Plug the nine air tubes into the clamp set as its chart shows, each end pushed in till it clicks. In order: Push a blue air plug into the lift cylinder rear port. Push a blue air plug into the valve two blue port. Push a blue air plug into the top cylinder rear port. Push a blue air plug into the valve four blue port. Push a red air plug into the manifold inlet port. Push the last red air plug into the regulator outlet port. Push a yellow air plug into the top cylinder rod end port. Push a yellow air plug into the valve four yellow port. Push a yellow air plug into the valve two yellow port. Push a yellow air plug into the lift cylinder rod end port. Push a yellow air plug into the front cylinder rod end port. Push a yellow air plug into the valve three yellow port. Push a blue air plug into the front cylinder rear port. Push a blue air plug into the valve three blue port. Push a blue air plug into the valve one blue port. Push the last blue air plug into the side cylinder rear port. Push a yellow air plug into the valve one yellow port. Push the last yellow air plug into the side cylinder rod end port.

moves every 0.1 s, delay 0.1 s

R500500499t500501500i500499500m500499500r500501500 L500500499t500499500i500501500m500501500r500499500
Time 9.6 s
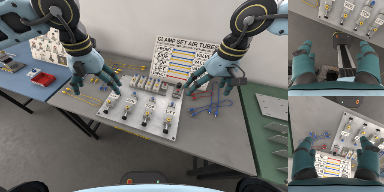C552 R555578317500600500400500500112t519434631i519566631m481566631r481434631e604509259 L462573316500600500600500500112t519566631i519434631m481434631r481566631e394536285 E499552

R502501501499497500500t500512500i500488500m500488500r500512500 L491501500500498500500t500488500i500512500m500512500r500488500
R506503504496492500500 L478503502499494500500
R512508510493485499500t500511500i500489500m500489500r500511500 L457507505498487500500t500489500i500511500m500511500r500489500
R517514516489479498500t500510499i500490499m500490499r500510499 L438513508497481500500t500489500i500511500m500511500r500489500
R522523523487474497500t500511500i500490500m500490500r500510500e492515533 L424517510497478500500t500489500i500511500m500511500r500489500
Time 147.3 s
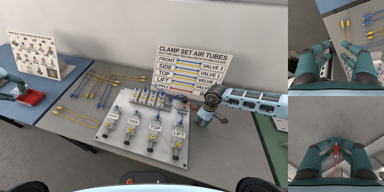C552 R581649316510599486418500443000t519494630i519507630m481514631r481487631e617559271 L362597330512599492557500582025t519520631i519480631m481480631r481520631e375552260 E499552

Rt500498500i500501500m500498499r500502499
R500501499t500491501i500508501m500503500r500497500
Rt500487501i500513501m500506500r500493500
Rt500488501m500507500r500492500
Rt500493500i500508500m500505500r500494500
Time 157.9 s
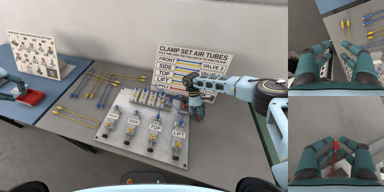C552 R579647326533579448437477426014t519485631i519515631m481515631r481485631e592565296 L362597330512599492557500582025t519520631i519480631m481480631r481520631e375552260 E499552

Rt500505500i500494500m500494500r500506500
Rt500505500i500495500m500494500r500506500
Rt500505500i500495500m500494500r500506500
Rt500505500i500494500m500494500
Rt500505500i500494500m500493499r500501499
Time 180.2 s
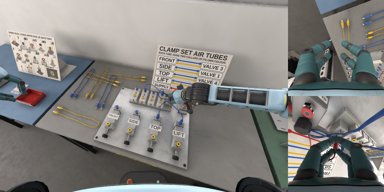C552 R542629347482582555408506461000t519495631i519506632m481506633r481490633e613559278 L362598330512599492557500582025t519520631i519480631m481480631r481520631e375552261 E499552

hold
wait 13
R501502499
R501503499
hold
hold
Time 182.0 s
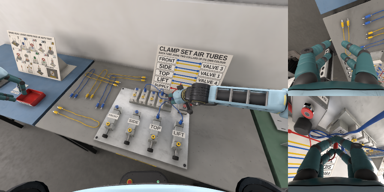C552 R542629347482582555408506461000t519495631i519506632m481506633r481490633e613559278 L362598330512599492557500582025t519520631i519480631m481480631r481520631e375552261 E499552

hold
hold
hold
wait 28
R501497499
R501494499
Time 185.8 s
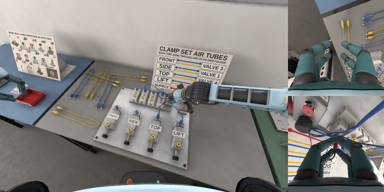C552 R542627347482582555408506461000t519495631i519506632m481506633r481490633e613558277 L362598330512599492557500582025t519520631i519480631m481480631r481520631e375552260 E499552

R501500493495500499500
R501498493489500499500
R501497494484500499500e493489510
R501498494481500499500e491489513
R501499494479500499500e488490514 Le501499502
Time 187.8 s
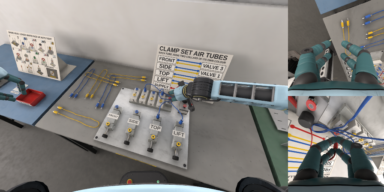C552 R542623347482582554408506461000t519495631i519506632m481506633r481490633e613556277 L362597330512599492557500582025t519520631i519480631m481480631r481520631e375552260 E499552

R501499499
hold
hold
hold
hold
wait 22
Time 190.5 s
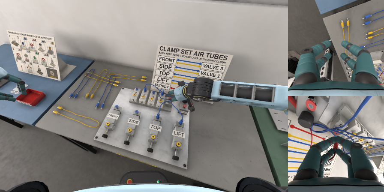C552 R542623347482582554408506461000t519495631i519506632m481506632r481490633e613556277 L362597330512599492557500582025t519520631i519480631m481480631r481520631e375552260 E499552

hold
hold
hold
hold
hold
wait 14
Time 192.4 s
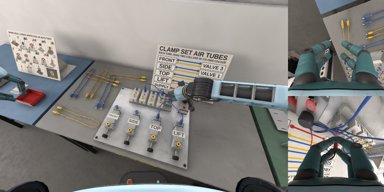C552 R542623347482582554408506461000t519495631i519506632m481506632r481490633e613556277 L362597330512599492557500582025t519520631i519480631m481480631r481520631e375552260 E499552

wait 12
R501499499496500498500e495494507
R501498499491500496500
R501497499487500494500
R500496499485500493500
R499496499485500493500
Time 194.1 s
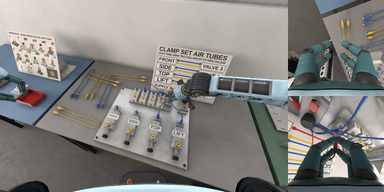C552 R542623347486588546408506461000t519495631i519506632m481506632r481490633e612554280 L362598330512599492557500582025t519520631i519480631m481480631r481520631e375552260 E499552

R499496499486500494500
R500497499490499496500
hold
R501499499498500499500
hold
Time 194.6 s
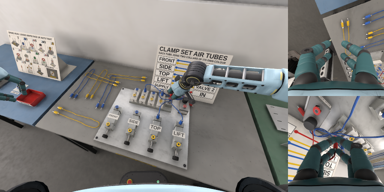C552 R542622346491594532409505459000t519495631i519506632m481506633r481490633e607552285 L362598330512599492557500582025t519520631i519480631m481480631r481520631e375552260 E499552

hold
hold
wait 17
R501499499498500500500
R500500500496500500500
R500504500
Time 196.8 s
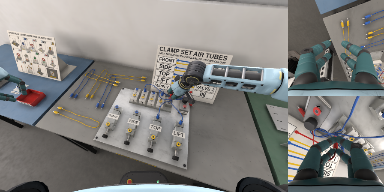C552 R542623346492595531409506460000t519495631i519506632m481506633r481490633e606552285 L362598330512599492557500582025t519520631i519480631m481480631r481520631e375552260 E499552

R500509500
R501511499
R502510499
R501509498
R501507499
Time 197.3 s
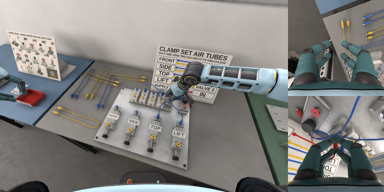C552 R542626347492596528409504460000t519495631i519506632m481506633r481490633e605553286 L362598330512599492557500582025t519520631i519480631m481480631r481520631e375552260 E499552

R501505499
hold
hold
hold
hold
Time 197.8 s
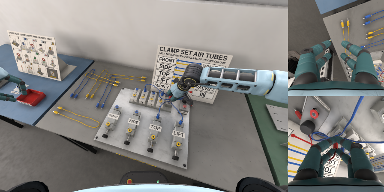C552 R542627347492596528409504460000t519495631i519506632m481506633r481490633e605554287 L362598330512599492557500582025t519520631i519480631m481480631r481520631e375552260 E499552

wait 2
R501506499t500521488i500468478m500467477r500535477
R501512499t500529480i500458464m500457463r500545463e496502503
R501517498t500529479i500457463m500456462r500545462e494503505
R501517498t500529479i500457462m500457462r500545462
R502516498
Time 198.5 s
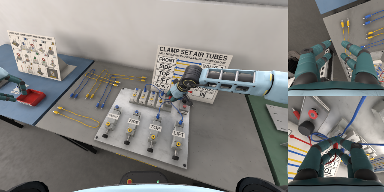C552 R542630347492595529409505460000t519497630i519506632m481504632r481492632e605554288 L362598330512599492557500582025t519520631i519480631m481480631r481520631e375552261 E499552

R502511499
R502506499
R502501499497500499500t500528480i500458462m500459463r500543463
R502500499t500519487i500467475m500468476r500534475
Rt500501497i500490492m500492493r500511492
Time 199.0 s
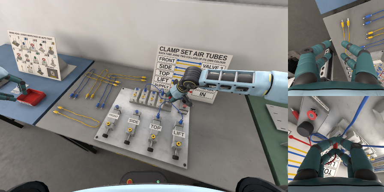C552 R542630347492595529409505460000t519497630i519506632m481504632r481492632e605553288 L362598330512599492557500582025t519520631i519480631m481480631r481520631e376552261 E499552

Rt500488500i500509498m500511499r500493498
Rt500488501i500512499m500514499r500490499
R501499498i500511501m500514500r500489500
Rt500495501m500508501r500491501
Rm500502500r500497500
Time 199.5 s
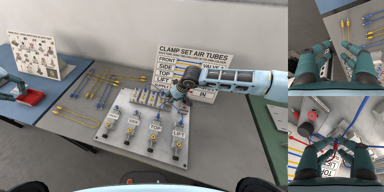C552 R542630347492596528409504459013t519485631i519514630m481515630r481485631e604553287 L362597330512599492557500582025t519520631i519480631m481480631r481520631e375552260 E499552

Rr500501500
Rm500499500r500502500
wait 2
R502488497t500498500i500503500m500502500r500498500
R504476494500499500500
R511460491498497499500t500498500i500502500
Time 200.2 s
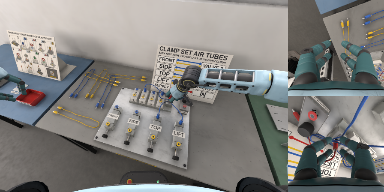C552 R542629346492596528409504460018t519483631i519517631m481518631r481483631e604553287 L362598330512599492557500582025t519520631i519480631m481480631r481520631e375552260 E499552

R519454489494493498500t500496500i500504500m500504500r500496500
R533459490490489496500
R545471491487485494500
R557485491486483493500
R565495491485482492500
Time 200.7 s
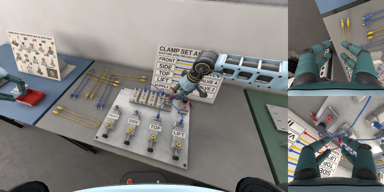C552 R553613342494598517415504447027t519478631i519522631m481522631r481478631e612548279 L362598330512599492557500582025t519520631i519480631m481480631r481520631e375552261 E499552

R569506491485482491500e510500487
R568515491485482489500
R558523492486482489500
R545527494488484489500
R528528496492489492500
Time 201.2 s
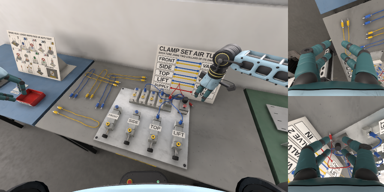C552 R579617339504600496432500427028t519478631i519522631m481522631r481478631e614549276 L362597330512599492557500582025t519520631i519480631m481480631r481520631e375552260 E499552

R516526498496494495500
R507518498
hold
R501503498
hold
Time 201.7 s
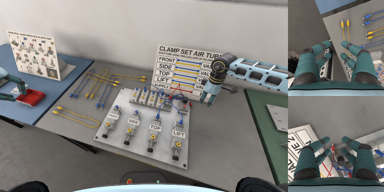C552 R584625338510599491437500422028t519478631i519522631m481522631r481478631e613551277 L362597330512599492557500582025t519520631i519480631m481480631r481520631e375552260 E499552

hold
hold
R499505503501496502500t500502499i500496499m500498499r500503499
R497511508502492503500t500506498i500491497m500492498r500508498
R494520514504487506500t500502500i500497500m500498500r500502500
R491526518505484507500t500504500i500494499m500494499r500505499
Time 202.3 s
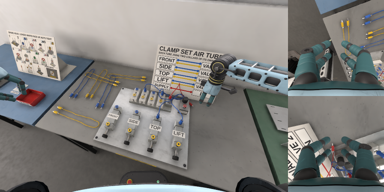C552 R584627339509599492440499420023t519480630i519519631m481521630r481480630e613552277 L362597330512599492557500582025t519520631i519480631m481480631r481520631e375552260 E499552

R490528520505484508500t500498501i500503501m500502501r500498501
R491528519505485507500i500503501m500502501r500498501
R493529514504490505500
R495532508
R497532503
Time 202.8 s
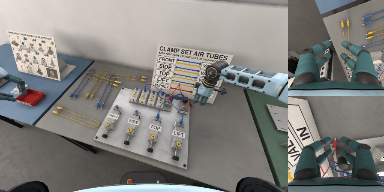C552 R580638347501600499458499409022t519480631i519519631m481519631r481481631e610557282 L362597330512599492557500582025t519520631i519480631m481480631r481520631e375552260 E499552

R499529501
R500523500
R501517499
R500512499
R501507499
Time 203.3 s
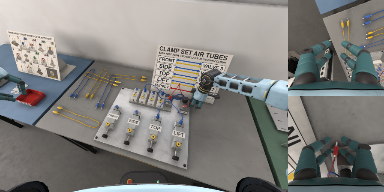C552 R579649348500600500459500409023t519480631i519520631m481520631r481480631e607561284 L362597330512599492557500582025t519520631i519480631m481480631r481520631e375552260 E499552

R501504499
hold
hold
Rt500504500i500495500m500497501r500505500
hold
